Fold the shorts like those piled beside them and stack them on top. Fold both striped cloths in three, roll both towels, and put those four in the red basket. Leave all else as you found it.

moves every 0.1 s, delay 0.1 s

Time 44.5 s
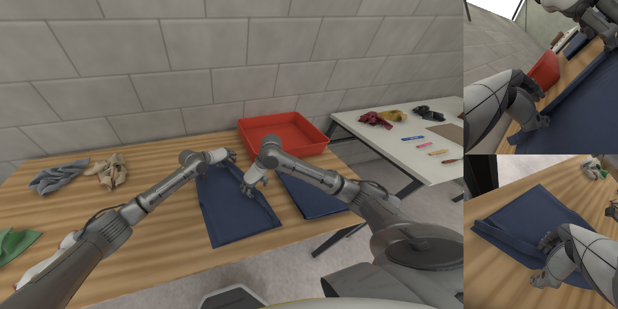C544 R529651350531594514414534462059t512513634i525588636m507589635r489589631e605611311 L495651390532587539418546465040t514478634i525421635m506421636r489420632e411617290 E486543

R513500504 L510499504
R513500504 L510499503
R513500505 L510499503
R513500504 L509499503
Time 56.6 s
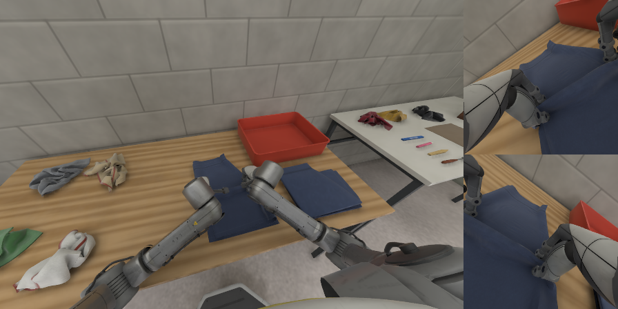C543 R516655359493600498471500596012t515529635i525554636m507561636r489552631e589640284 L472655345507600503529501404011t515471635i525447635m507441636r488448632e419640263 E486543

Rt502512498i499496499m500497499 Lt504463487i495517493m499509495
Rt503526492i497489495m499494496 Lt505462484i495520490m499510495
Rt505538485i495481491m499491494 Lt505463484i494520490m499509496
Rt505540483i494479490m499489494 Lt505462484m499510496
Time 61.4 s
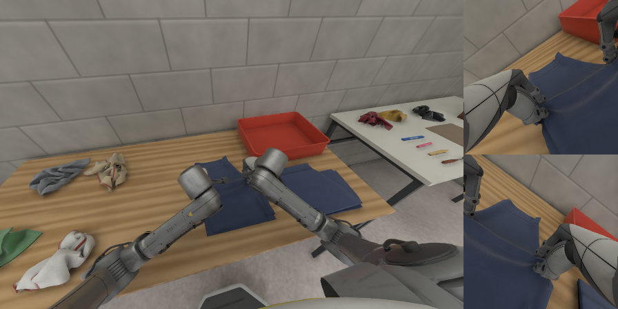C543 R516641358493600498472500596005t516535634i526555636m507558635r489553632e587637291 L472641345507600502529500404003t516465635i526447635m507445635r488447632e417635271 E486543

Rt505537483 Lt505461482e463467526
Rt505537483 Lt505461482e462461528
Rt505537483 Lt505461482e465456528
Rt505537483 Lt505461482e469453528
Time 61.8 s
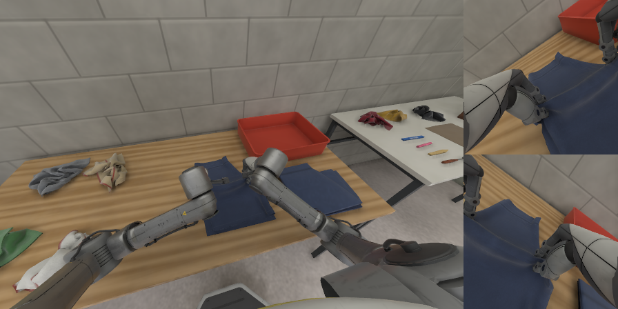C543 R516642358493600498472500596005t516535634i526555636m507558635r489553632e587637291 L473642345506600503529501404003t516465635i526447635m507445635r488447632e404624279 E486543

Rt505537483 Lt505461482e473450528
Rt505537483 Lt505461482e477447528
Rt505537483 Lt505461482e483445527
Rt505537483 Lt505461482e488443526
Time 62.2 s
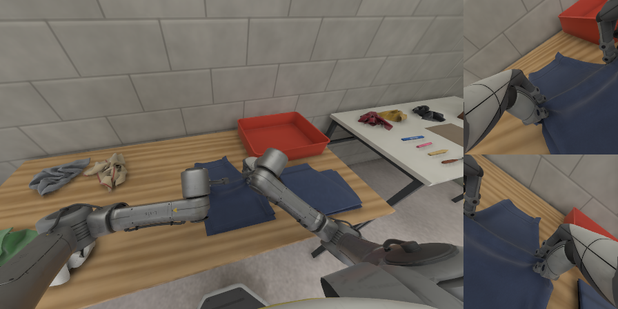C543 R516642358494600498472500596005t516535634i526555636m507558635r489553632e588637291 L473642345506600503529501404003t516465635i526447635m507445635r488447632e393604291 E486543

Rt505537483 Lt505461482e493443524
Rt505537483 Lt505461482e498442523
Rt505537483 Lt505461482e504441522
Rt505537483 Lt505461482e508441520
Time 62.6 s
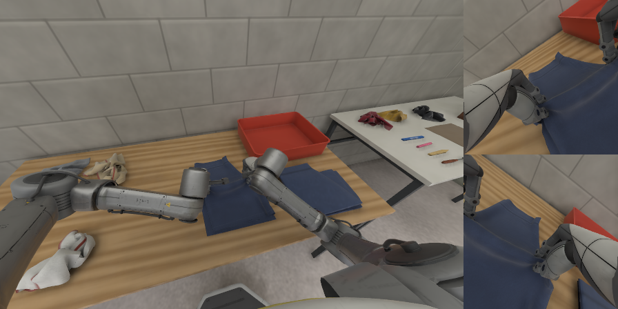C543 R516642358494600498472500596005t516535634i526555636m507558635r489553632e588637291 L473642345507600503529501404003t516465635i526447635m507445635r488447632e390581301 E486543

R500492499501500501500t505537483 L499492500500500500500t505461482e509450515
R499482501503500501500t505537483 L499481501502500501500t505461482e505466508
R499473502505500501500t505537483 L499473502505500502500t505461482e501479503
R498470503506500501500t505537483 L498470502506500502500t505461482e499482501
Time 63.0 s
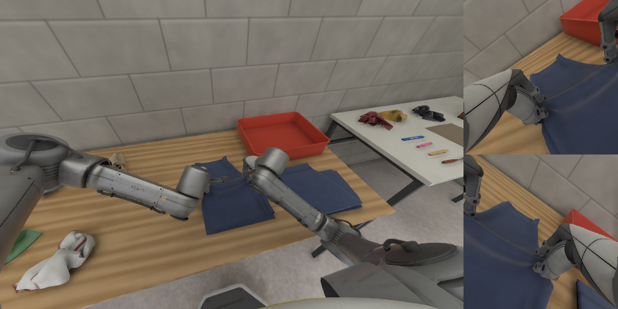C544 R516639359492600500472498596005t516535634i526555636m507558635r489553632e587637292 L472639345506600504530502405003t516465635i526447635m507445635r488447632e393561307 E486543

R499471502506500502500t505537483 L498470502505500502500t505461482e500483501
R499471502505501502500t505537483 L499470502505500502500t505461482e500482501
R499470502505501502500t505537483 L499470503506500502500t505461482e499483501
R498470503506500501500t505537483 L499471503506499502500t505461482e500483501
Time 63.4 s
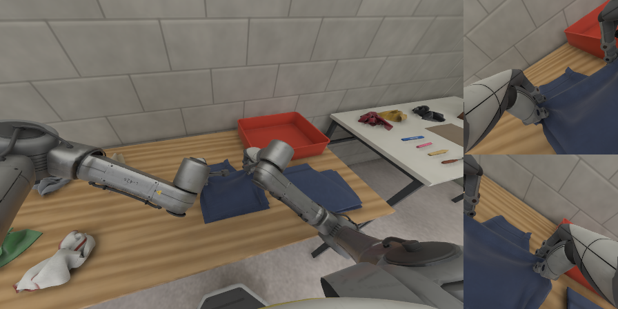C543 R516627360490599508472490596005t516535634i526555636m507558635r489553632e586634296 L472627347503599512530511405003t516465635i526447635m507445636r488447632e393554307 E486543

R498470503506500501500t505537483 L499470503505499502500t505461482e500481501
R499471503505500502500t505537483e495492514 L499470502505500502500t505461482e500483499
R499470502505500502500t505537483 L499468502506500502500t505461482e499480499
R498467502505500501500t505537483 L498468502505500501500t505461483e501473497
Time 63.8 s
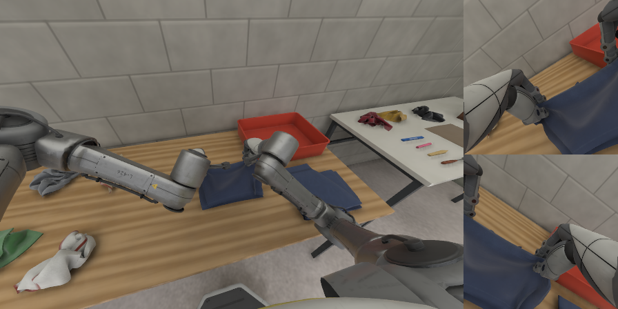C543 R515616362488598516473482595005t516536634i526555636m507558636r489553632e584632302 L471615349501598520530519406003t516465635i526447635m507445636r488447632e393547307 E486543

R498463503504501501500t505537484 L498464503504500501500t505461483e501468496
R499464503504501501500t505537484 L498464503503500501500t505461483e501474495
R499463503504500501500t505537484 L499464503504499501500t505461483e499476495
R499463503504500501500t505537483m499488494 L499464502504499501500t505461483e498476494
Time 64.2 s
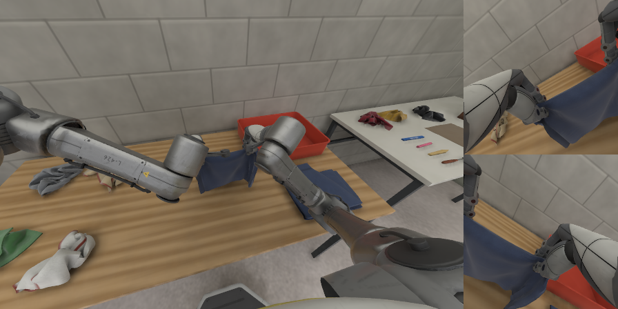C544 R514601364486597522474475593005t516536634i526555636m507559636r489553632e581626311 L471601351499597526530525408003t516464635i526447636m507444636r488447632e393535306 E486543

R498464502504500501500t505537483 L499464502504500501500t505461482
R498463502504500501500t505537483 L498463503504500501500t505461482
R498463502504500501500t505537484 L498465503504500502500t505461482m498512493
R498463503504501501500t505537484 L499464503504500502500t505461482e500478493
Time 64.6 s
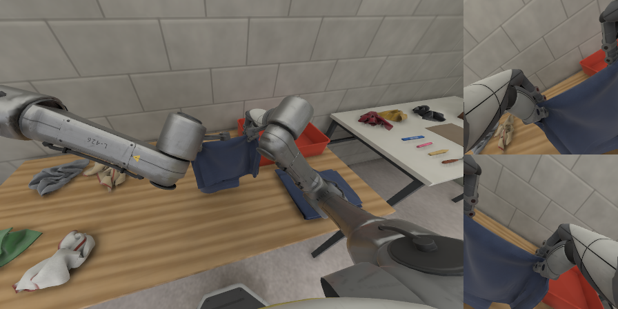C544 R514586366485595527475470592005t516536634i526555636m506559636r489553632e576618321 L470586352498595531530530409003t516464635i526446636m507444636r488447632e393526303 E486543

R499471502t505537484 L499471502503500501500t505461482e500482493
R500485500t505537483 L499485500t505461482m502512494
R500496499501500500500t505537483 Lt505461482
Rt505537483 L500499499t505461482m501512494
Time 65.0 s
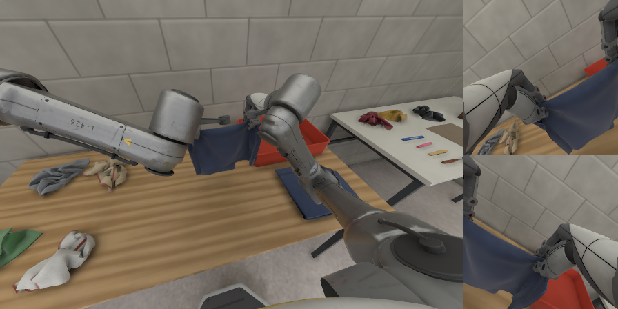C544 R513575367484594530476467591005t516536634i526555636m506559636r489553632e573611328 L470575354496594535529534411003t516464635i526446636m505445636r488447632e393519301 E486543

Rt505537483 Lt505461482
Rt505537483 Lt505461482
Rt505537483 Lt505461482
Rt505537483 Lt505461482
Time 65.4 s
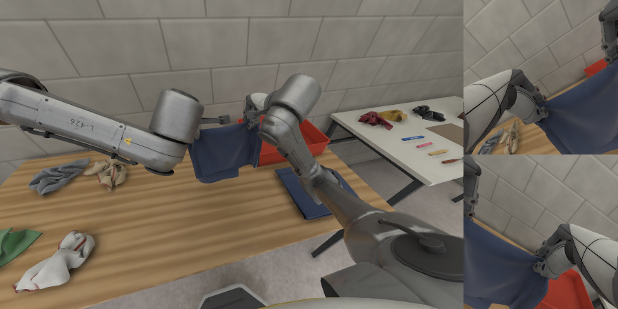C544 R513575367484594531476466591005t516536634i526555636m506559636r489553632e573611327 L470575354496594535529534411003t516464635i526446636m508444636r488447632e393519301 E486543

Rt505537483 Lt505461482
Rt505537483 Lt505461482
Rt505537483 Lt505461482
Rt505537483 Lt505461482
